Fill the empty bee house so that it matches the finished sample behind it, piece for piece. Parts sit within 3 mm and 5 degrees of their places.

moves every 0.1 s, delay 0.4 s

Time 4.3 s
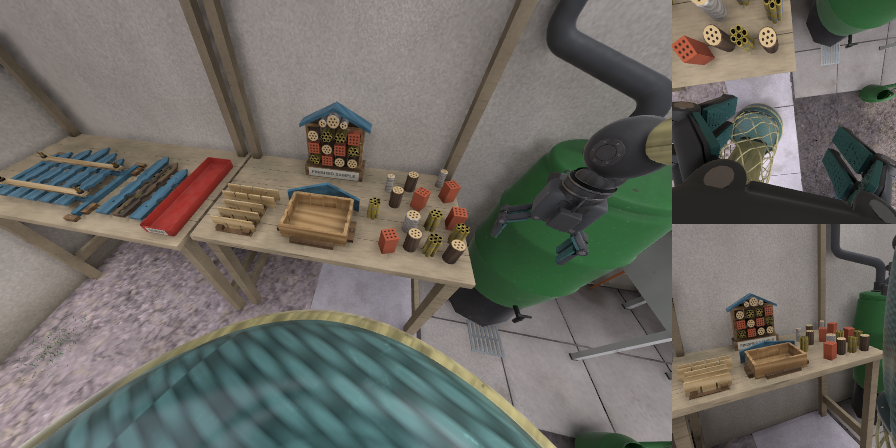C549 R606601325500600500582500443112e624470231 E536549

hold
B500500503
B500500510
B500500520
R499500501 B500500531
B500500541
R498500502 B500500549
B500500556
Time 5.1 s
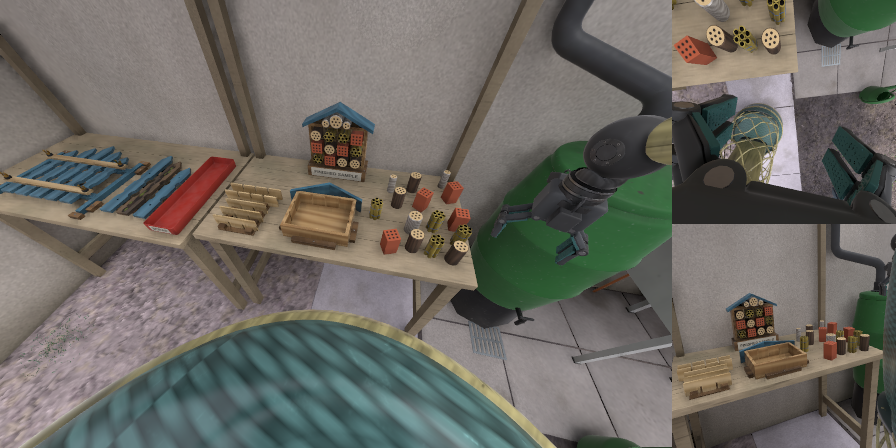C549 R606601325500600500582500443112e624470231 E536549

B500500563
B500500570
B500500575
R499500501 B500500578
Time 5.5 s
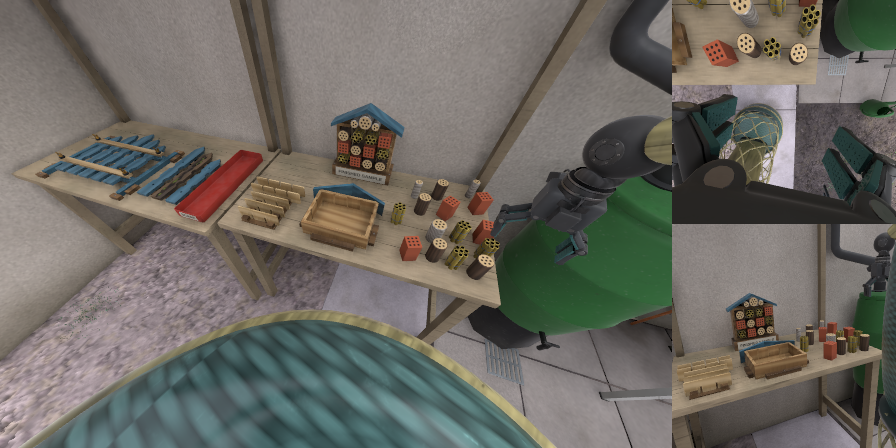C549 R606601325500600500582500443112e624470231 E536549

B500500581
B500500581
B500500581
B500500580
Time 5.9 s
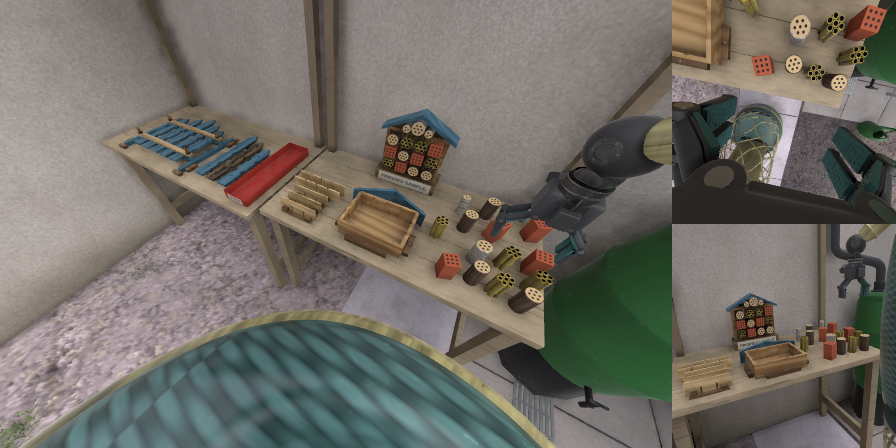C549 R606601325500600500582500443112e624470227 E536549

B500500576
B500500571
B500500566
B500500559
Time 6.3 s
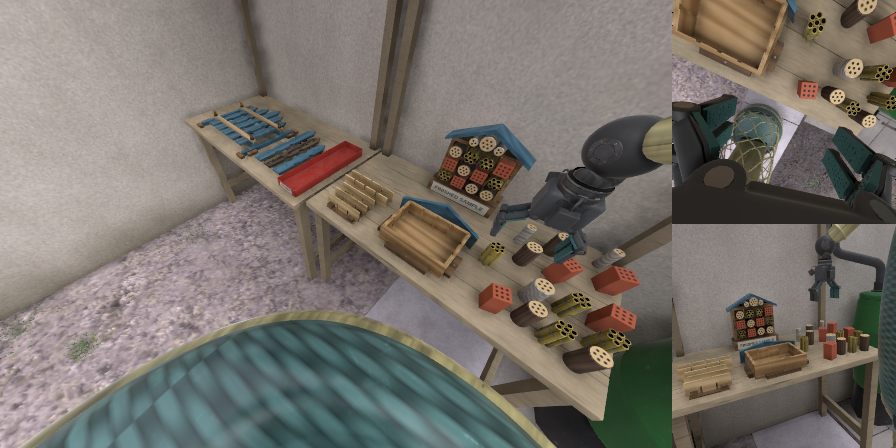C549 R606601325500600500582500443112e624470232 E536549

B500500551
R500499499 B500500542
B500500532
B500500523
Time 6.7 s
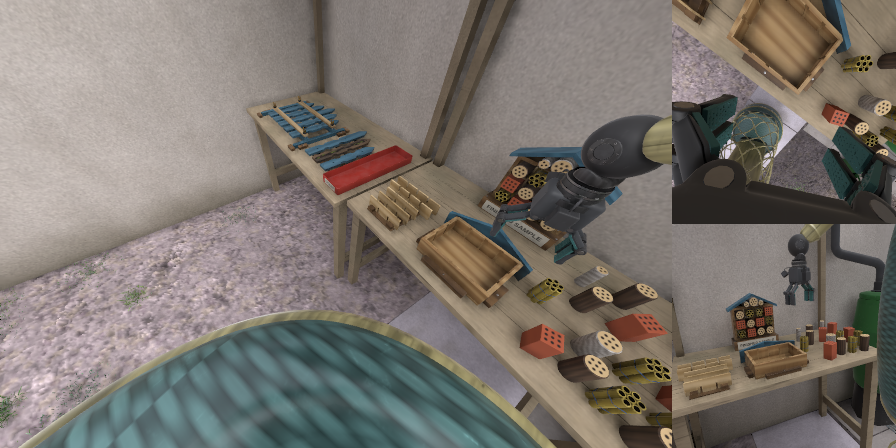C549 R606601325500600499582499443112e624470229 E536549

R501500499 B500500513
hold
hold
R500500499
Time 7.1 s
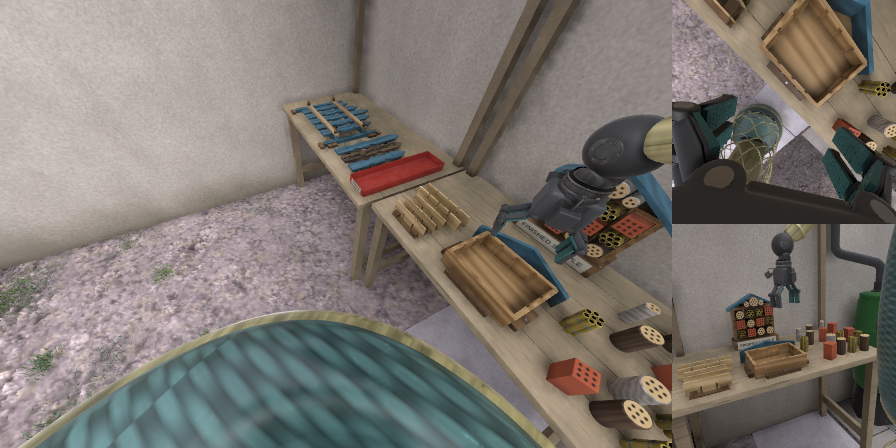C549 R606600325500600499582499443112e624470230 E536549

hold
hold
E499500
E486500
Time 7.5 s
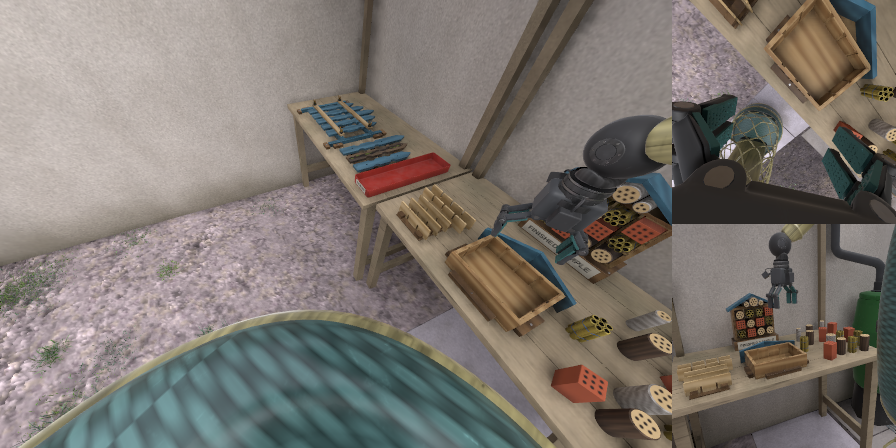C549 R606601325500600500582500443112e624470231 E536549

E460500
E426500
E394500
E370500
E359500
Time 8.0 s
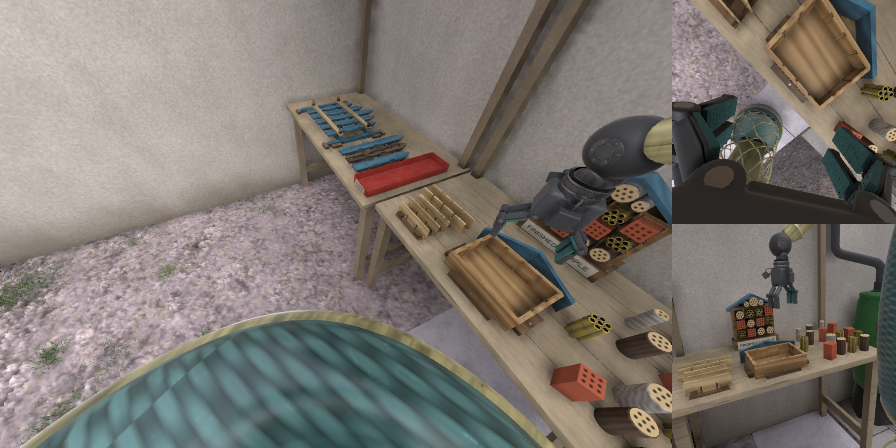C549 R605601326500600500583500444112e624470233 E535549

E359500
E373500
E400500
E435500
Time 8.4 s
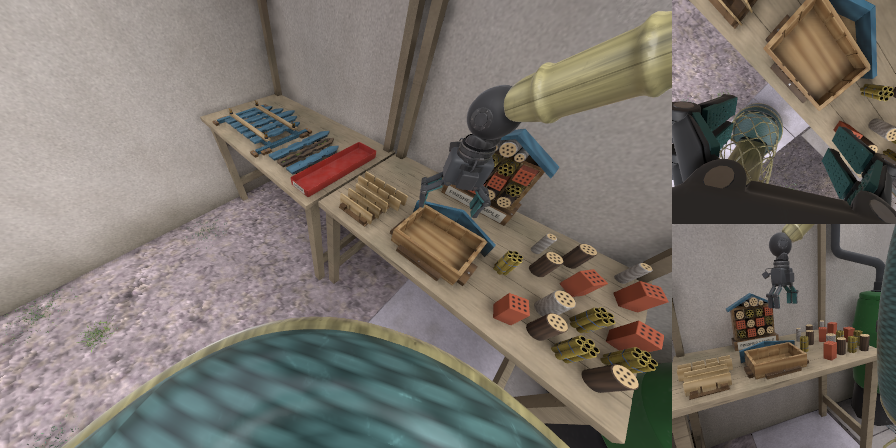C549 R562601358500600500598500479112e615470279 E513549

hold
hold
hold
hold
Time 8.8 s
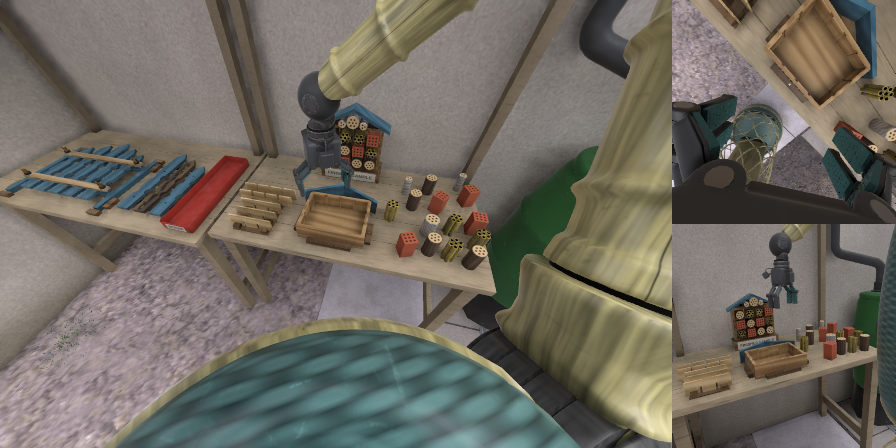C549 R480601370500600500593500538112e568470335 E478549

hold
hold
R491504505500497500460
R481509512500494500460
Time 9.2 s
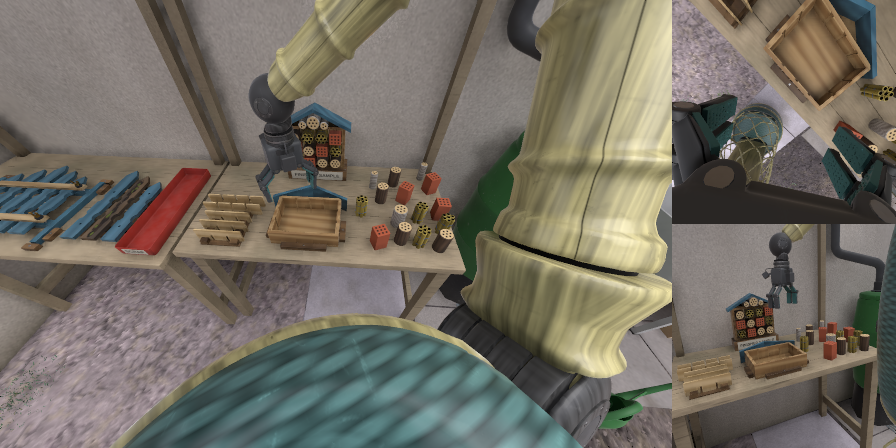C549 R469601368500600500589500545112e560470340 E474549

R470515519500490500460
R463519524500487500460e471523529
R460520526500485501471e469528531
R459521527500484501500e468529529
R458521527501484501500e466531527
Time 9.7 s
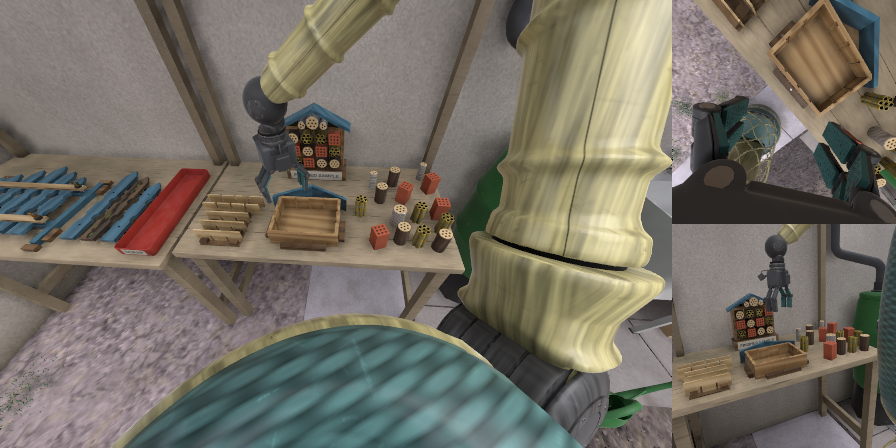C549 R462604373500600500585500552071e553474345 E474549

R458521527501484501500e467532525
R457521527501483501500e467533523
R458521527501483501500e467534521
R458521527501484501500e466535519
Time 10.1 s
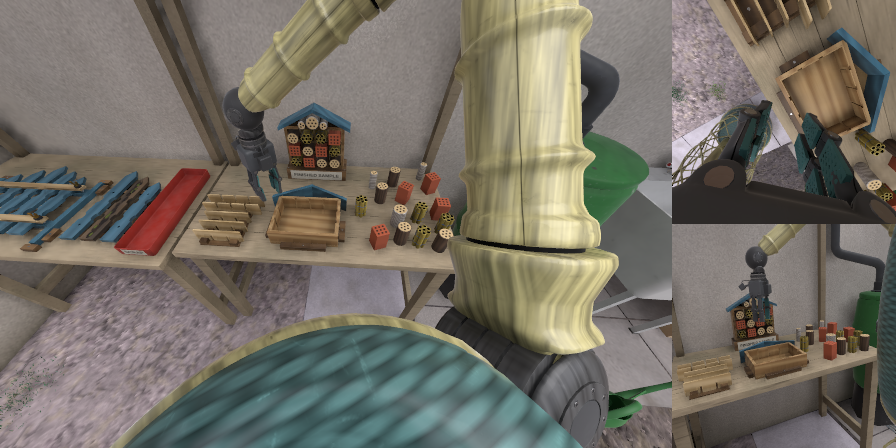C549 R446612383501600499573500568042e542483355 E474549

R458520527500484500500e466537517
R457521527500484500500e466538514
R458521527501484501500e466539512
R458521527501484501500e466540510
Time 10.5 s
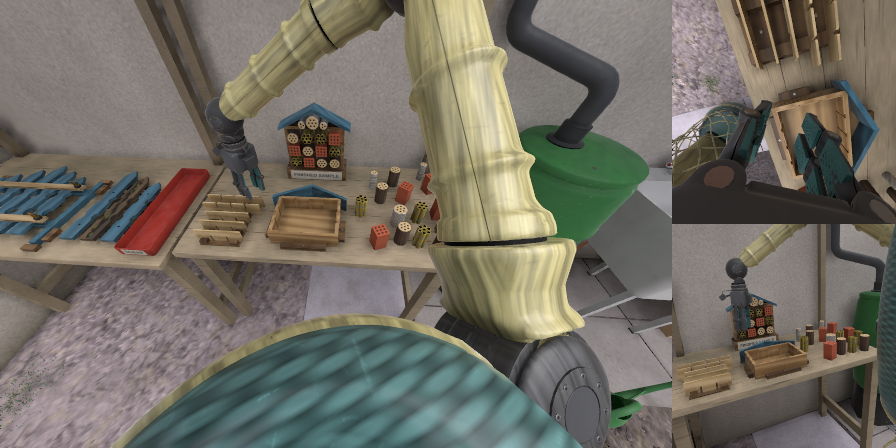C549 R428621394500600500554500584042e528498365 E474549

R459521527501484501500e465542508
R460522526501484501500
R461524525501485501500
R466523522501487501500
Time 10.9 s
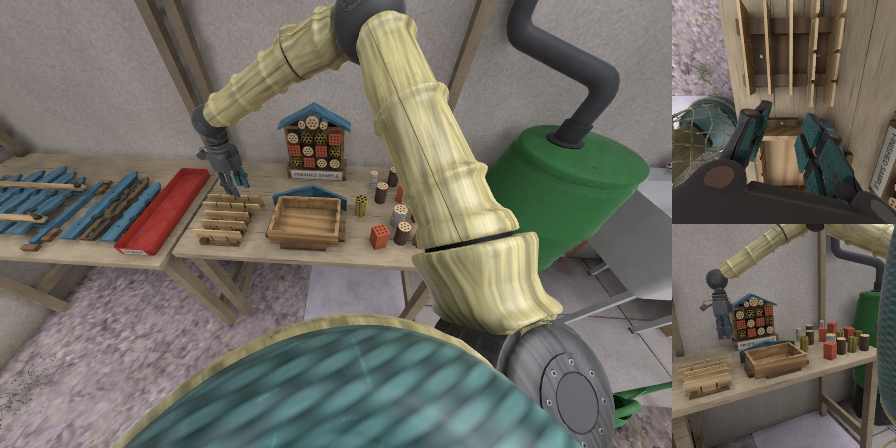C549 R408631407501600499530501595042e509519373 E474549

R474521517501490501500
R484516510
R492511505
R497505502
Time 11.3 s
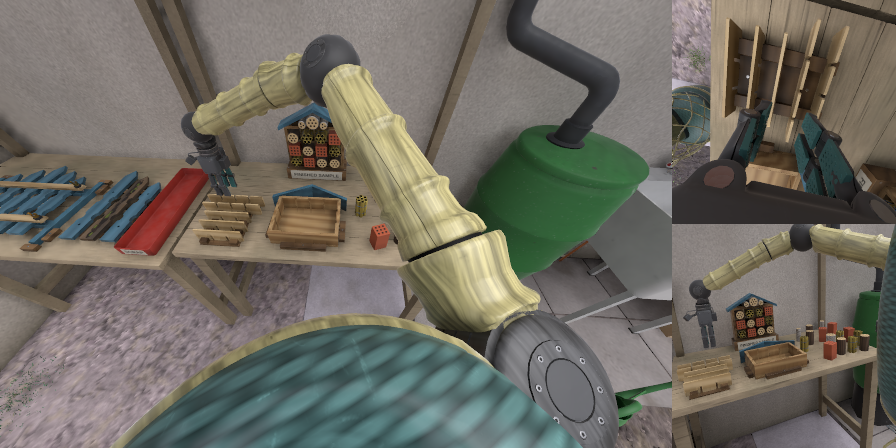C549 R392641418501600499509501600042e494538373 E474549

hold
hold
hold
R500500500
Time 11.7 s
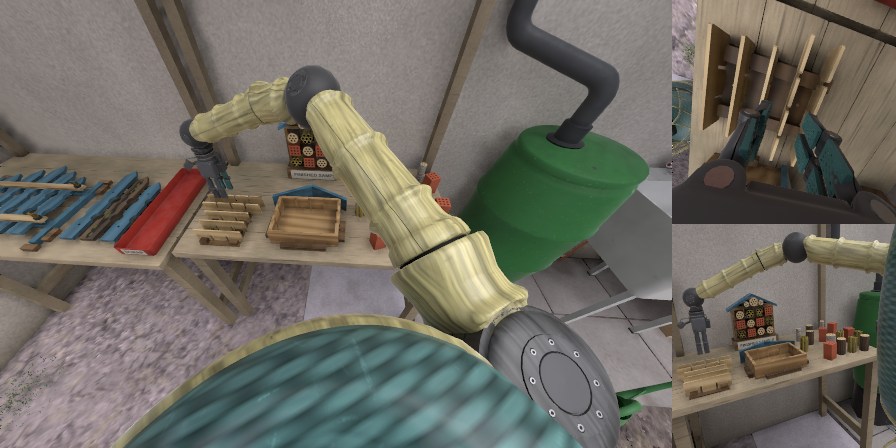C549 R387646421500600499504501600042e488544373 E474549

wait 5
R499499499
hold
hold
hold
R500501502500500500482
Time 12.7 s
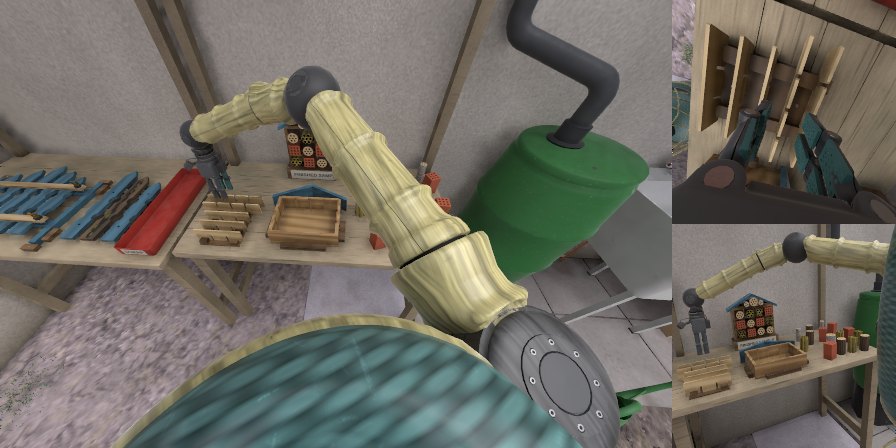C549 R387647421500600500504500600042e488544373 E474549

R500504504
R500508503
R500511502
R500517501501501500500e498513503
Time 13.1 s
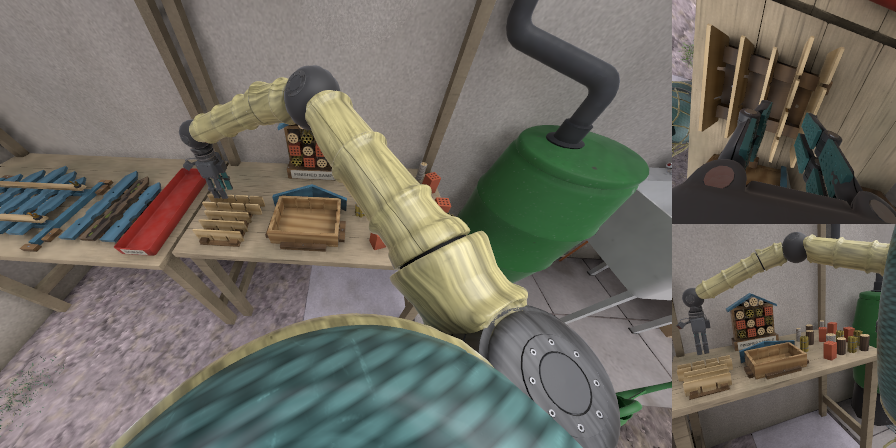C549 R387646421500600500504500600042e488544373 E474549

R500522501
R500524500500500500500
R500523500
R500524499
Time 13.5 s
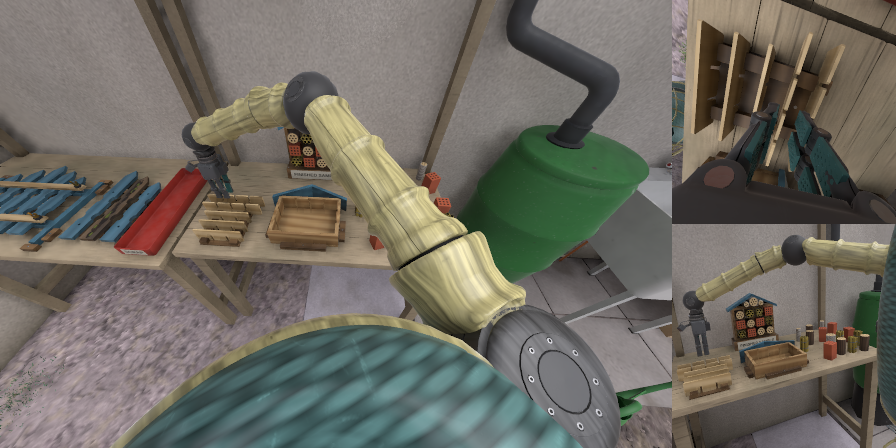C549 R387650422500600500504500600024e487547373 E474549

R500522500
R500518500
R500511500
hold
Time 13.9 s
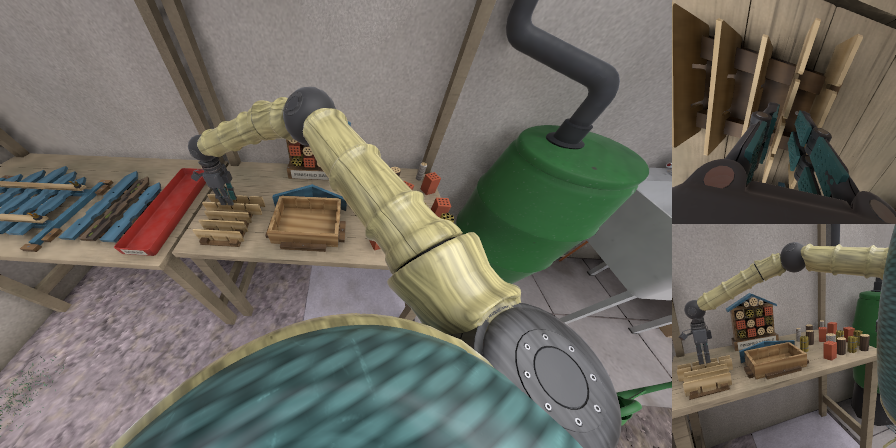C549 R387662422500600500505500600024e485555374 E474549

hold
R499500499500500500476
hold
R500500500
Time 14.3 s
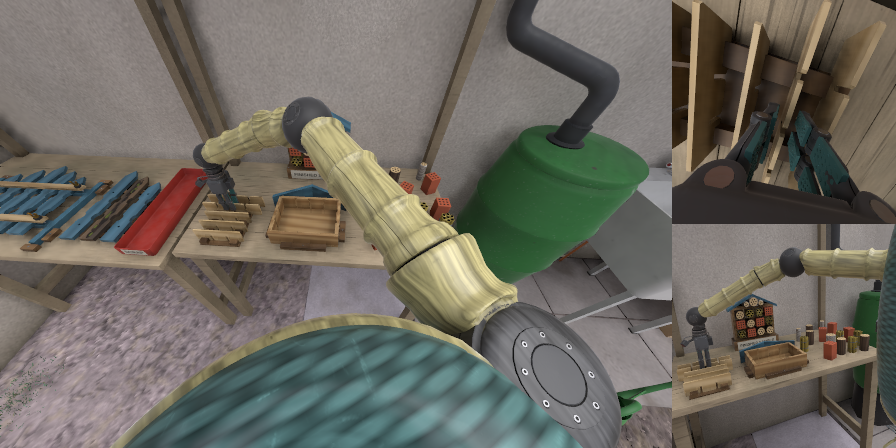C549 R387667422500600500505500600024e485558373 E474549

hold
hold
hold
hold
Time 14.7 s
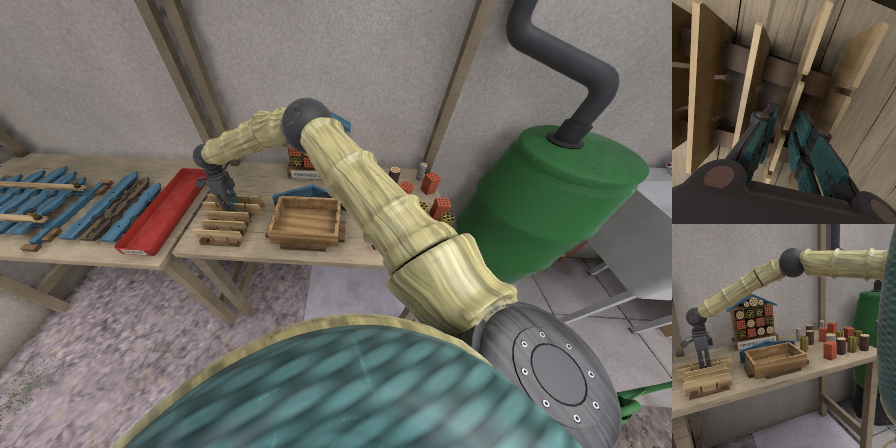C549 R387668422500600500505500600024e484559373 E474549

hold
hold
hold
R500488499
R500475499
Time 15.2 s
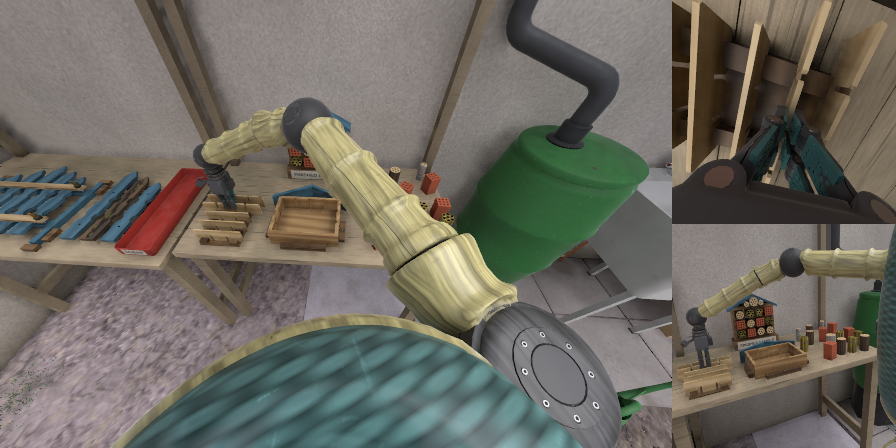C549 R387667422500600500505500600005e484558373 E474549

R503460499e511476502
R510455499
R527463498
R544477496
R554488495e550467511
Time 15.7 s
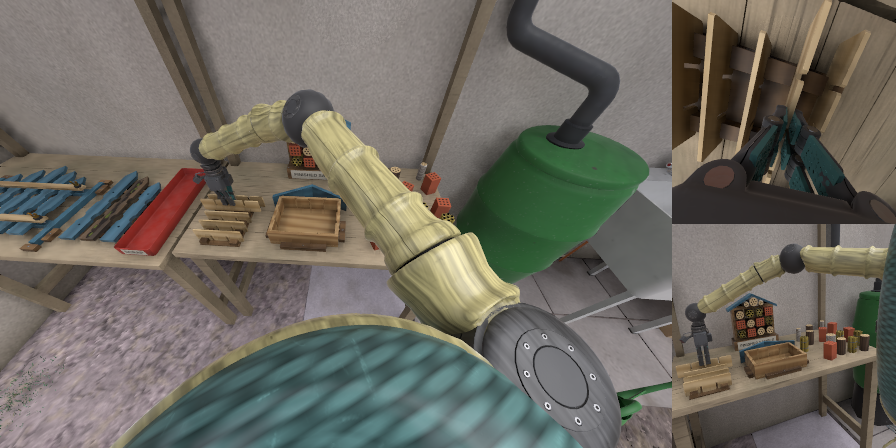C549 R387661422500600500505500600005e485555373 E474549

R557492496e552474511
R557494495e551476508
R556496495e549479506
R556496495500500500500e550480504
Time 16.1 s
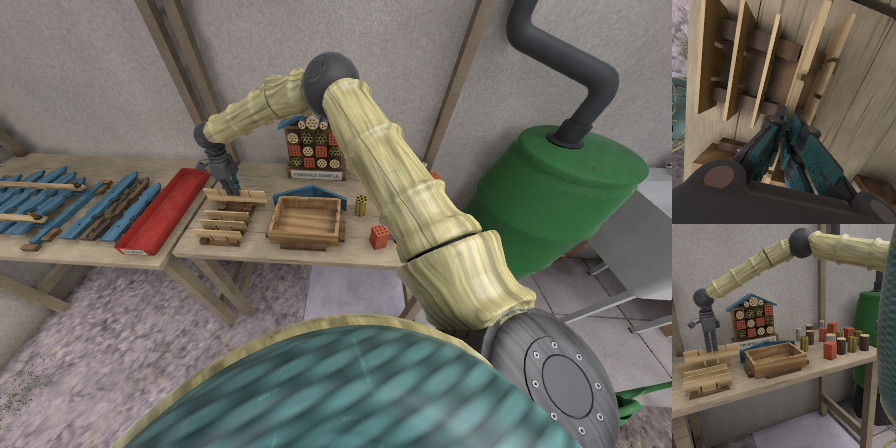C549 R401647421500600501505499600005e498540376 E474549

R556496495500500501500e552481502
R557496495e553484500
R556496495499500501500
R556498495499500501500
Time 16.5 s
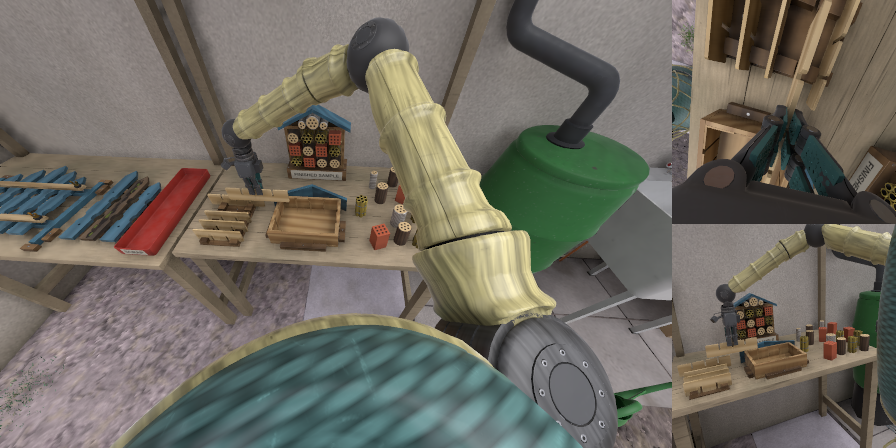C549 R427644419499600501505499600005e525526380 E474549

R553499495500500501500
R547502495e543495496
R538505496500500500500e534500498
R525508498
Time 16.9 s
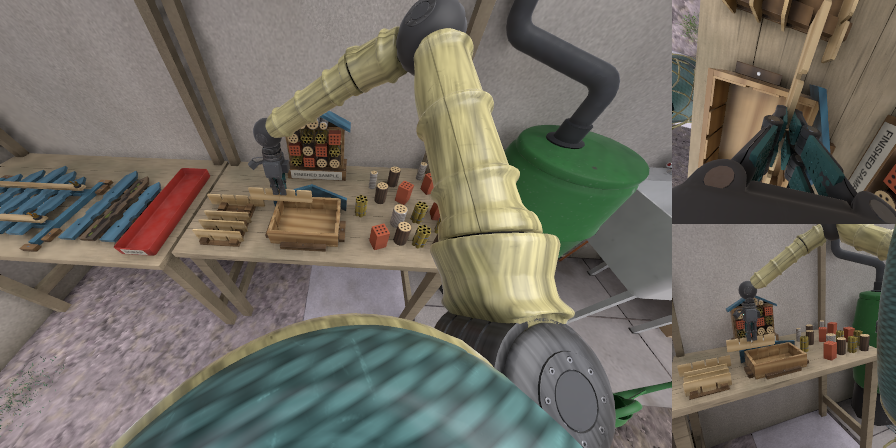C549 R451643417496600500505500600005e547520380 E474549

R513509499
R504506499
hold
hold
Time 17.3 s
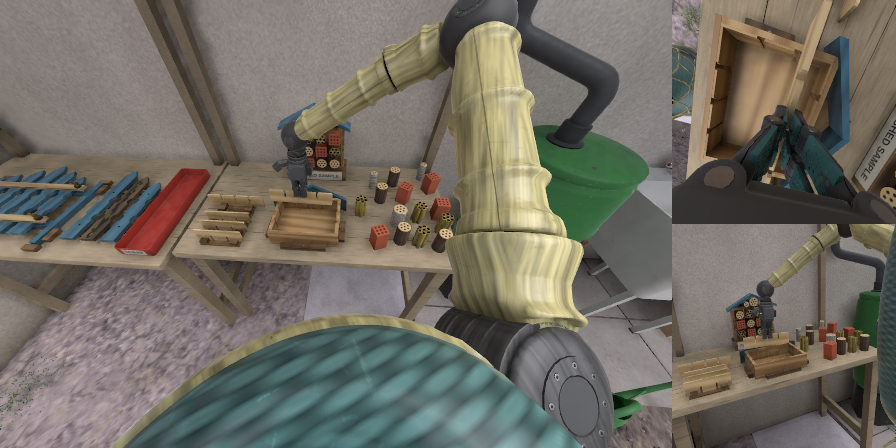C549 R467645415495600501505499600005e560519378 E474549

hold
R500500500
hold
hold
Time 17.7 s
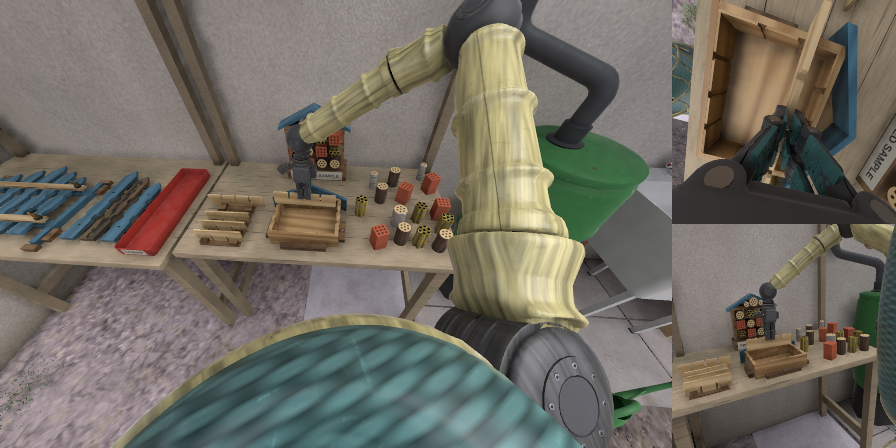C549 R469647415496600501505500600005e562519378 E474549

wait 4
R503503496
R505506494499500499500
R504507495
R501506498
R500506500
R500506500
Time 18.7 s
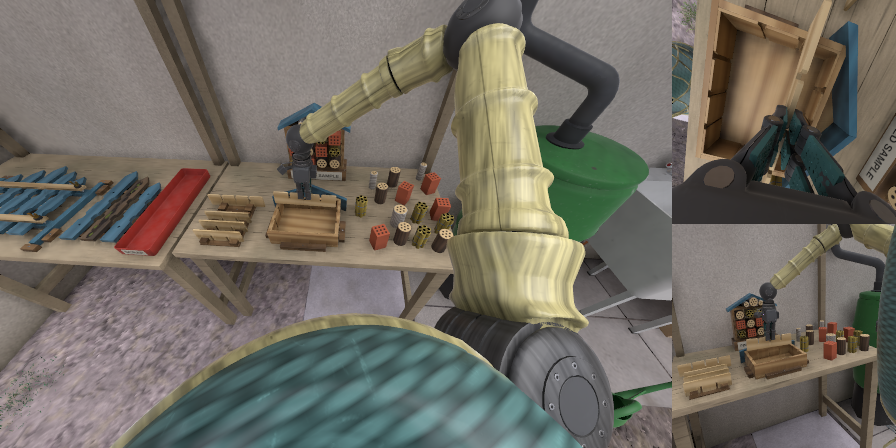C549 R470647414496600501505500600005e563519378 E474549

R501505500
R501504500
R500504499
R499505499500501499500
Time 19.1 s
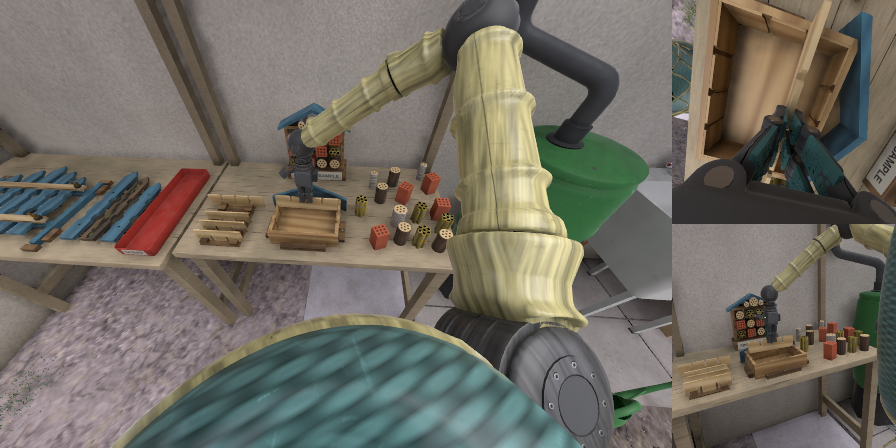C549 R471651413497600500505501600005e562520379 E474549

R499507500500500498500
R498509500500500497500
R498511499e491507503
R499513499501500499500e493509504
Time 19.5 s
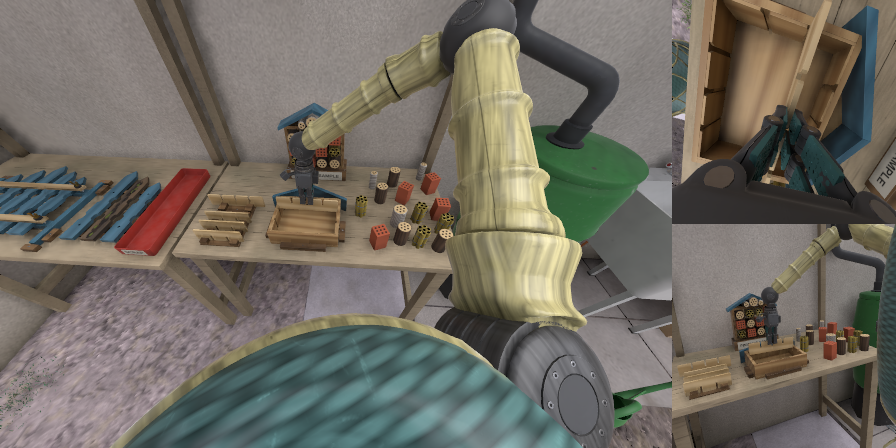C549 R471653413497600500505501600005e561521380 E474549

R499514500
R499514500500500500500
R500513499
R500511500
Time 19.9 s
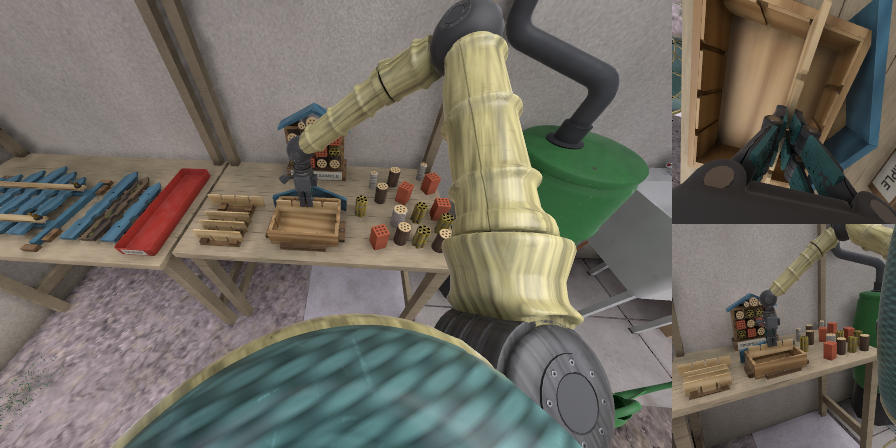C549 R471657413500600500506500600005e557523381 E474549

R500509500
R500508500
R500506500
R500504499
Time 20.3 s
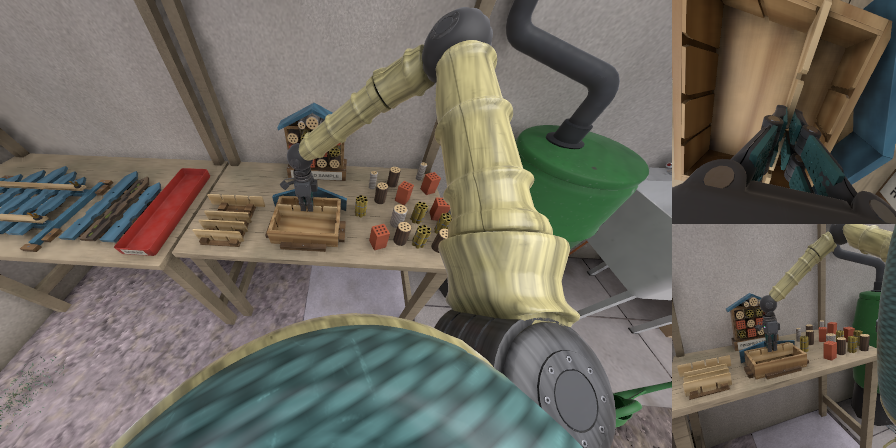C549 R471663413501600500505500600005e555526382 E474549

hold
hold
hold
hold
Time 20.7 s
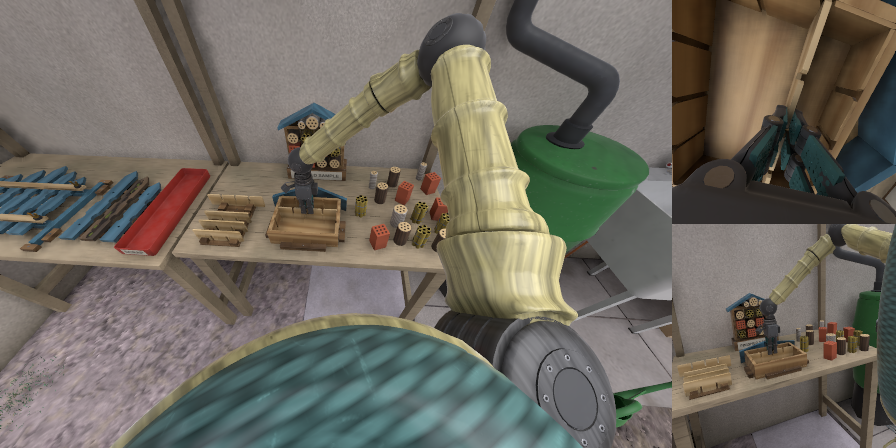C549 R470666413500600500505500600005e554528383 E474549

hold
R500501500500500499510
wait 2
R499499500500500500500
R499492500
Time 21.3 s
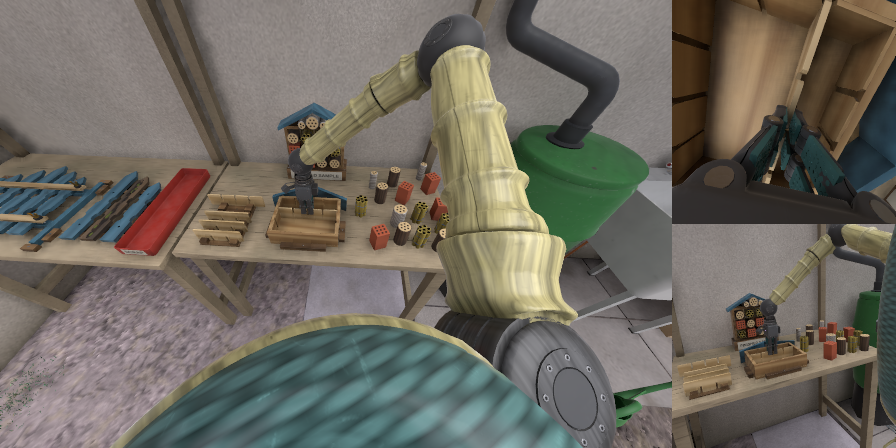C549 R470666413500600500505500600005e554528383 E474549

R500481499
R496469500500500500508e509486494
R489459502e507484493
R477462506
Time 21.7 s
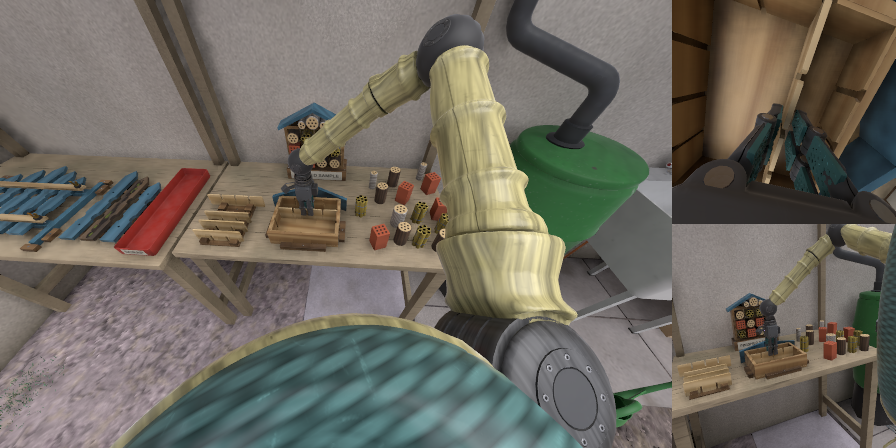C549 R470666413501600500505500600016e554527382 E474549

R460477510
R448491513
R444499514e455515505
R446501514e456519505
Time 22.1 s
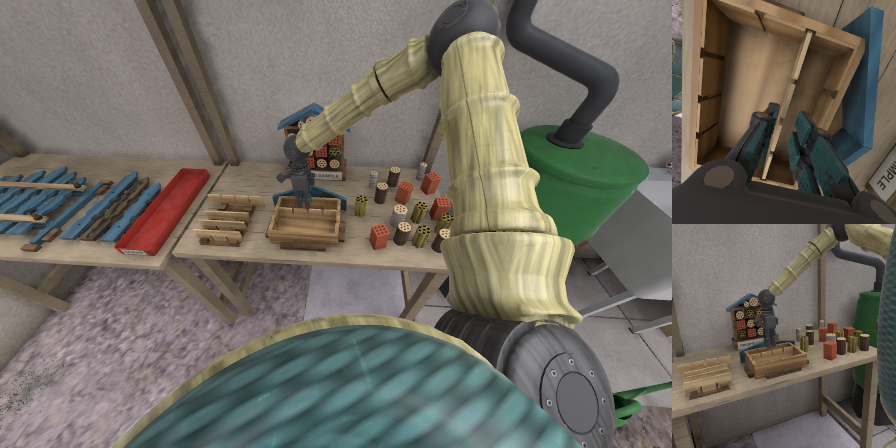C549 R465651415500600500506500600024e554521380 E474549

R446502513e454520503
R446502514e453520501
R445503514e453522499
R445502514e453523497
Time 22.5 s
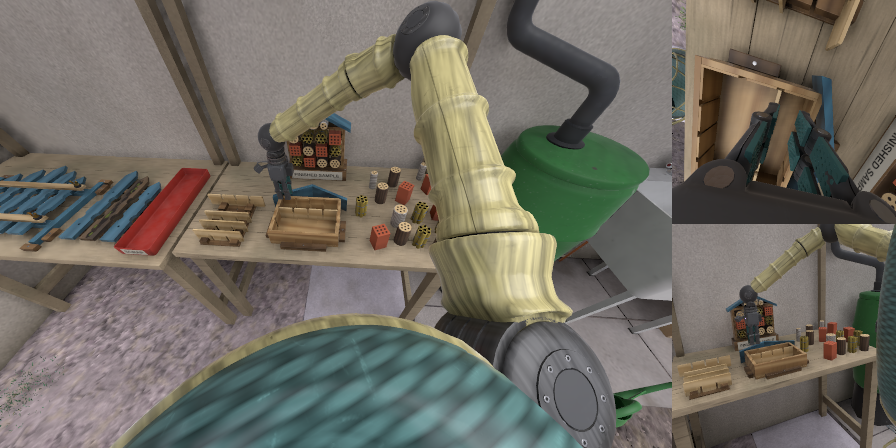C549 R446648420501600499505501600024e541523381 E474549

R446502514e452526495
R445503514
R446505514
R450506513
